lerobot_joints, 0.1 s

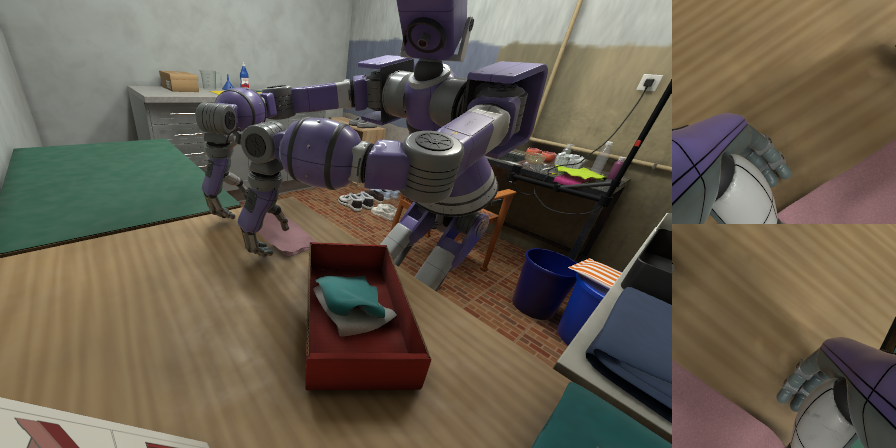R joints 107 38 -81 78 81 -85 34, 543 -177 47, -58 -2 -81, 81 10 -58, 47, tips 15 16 124, 21 78 126, 4 78 125, -13 78 122. L joints 106 18 -80 76 75 -88 60, 531 10 48, -57 -7 -82, -82 -2 57, 48, tips 15 -16 125, 21 -78 125, 4 -79 126, -13 -78 122. Torso joints 377. Base. Camera 792 568 406, -55 -70 -46, -81 58 8
{"right_j1.pos": 106.6, "right_j2.pos": 37.8, "right_j3.pos": -81.2, "right_j4.pos": 78.2, "right_j5.pos": 80.6, "right_j6.pos": -85.3, "right_j7.pos": 34.4, "right_grip.pos": 49, "right_thumb_x.pos": 14.8, "right_thumb_y.pos": 15.9, "right_thumb_z.pos": 124.4, "right_index_x.pos": 20.9, "right_index_y.pos": 77.6, "right_index_z.pos": 125.8, "right_middle_x.pos": 3.5, "right_middle_y.pos": 78.4, "right_middle_z.pos": 125.4, "right_ring_x.pos": -12.7, "right_ring_y.pos": 78.2, "right_ring_z.pos": 121.5, "left_j1.pos": 105.7, "left_j2.pos": 17.9, "left_j3.pos": -80.3, "left_j4.pos": 75.7, "left_j5.pos": 75.0, "left_j6.pos": -88.2, "left_j7.pos": 59.6, "left_grip.pos": 50, "left_thumb_x.pos": 15.1, "left_thumb_y.pos": -15.9, "left_thumb_z.pos": 124.6, "left_index_x.pos": 21.1, "left_index_y.pos": -77.9, "left_index_z.pos": 125.5, "left_middle_x.pos": 3.9, "left_middle_y.pos": -79.0, "left_middle_z.pos": 125.5, "left_ring_x.pos": -12.6, "left_ring_y.pos": -77.8, "left_ring_z.pos": 121.9, "t1.pos": 377.0, "forward.pos": 0.0, "left.pos": 0.0, "turn_left.pos": 0.0}

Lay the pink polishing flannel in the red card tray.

{"right_j1.pos": 106.9, "right_j2.pos": 37.3, "right_j3.pos": -81.1, "right_j4.pos": 77.3, "right_j5.pos": 80.7, "right_j6.pos": -85.6, "right_j7.pos": 34.0, "right_grip.pos": 48, "right_thumb_x.pos": 15.3, "right_thumb_y.pos": 15.5, "right_thumb_z.pos": 124.0, "right_index_x.pos": 20.8, "right_index_y.pos": 77.6, "right_index_z.pos": 125.8, "right_middle_x.pos": 3.5, "right_middle_y.pos": 77.7, "right_middle_z.pos": 125.2, "right_ring_x.pos": -12.2, "right_ring_y.pos": 79.2, "right_ring_z.pos": 121.1, "left_j1.pos": 106.0, "left_j2.pos": 17.6, "left_j3.pos": -80.2, "left_j4.pos": 75.0, "left_j5.pos": 75.0, "left_j6.pos": -88.2, "left_j7.pos": 59.1, "left_grip.pos": 49, "left_thumb_x.pos": 15.1, "left_thumb_y.pos": -16.0, "left_thumb_z.pos": 124.7, "left_index_x.pos": 21.1, "left_index_y.pos": -77.7, "left_index_z.pos": 125.5, "left_middle_x.pos": 4.4, "left_middle_y.pos": -77.3, "left_middle_z.pos": 125.0, "left_ring_x.pos": -12.7, "left_ring_y.pos": -77.7, "left_ring_z.pos": 121.9, "t1.pos": 377.0, "forward.pos": 0.1, "left.pos": 0.0, "turn_left.pos": 0.0}
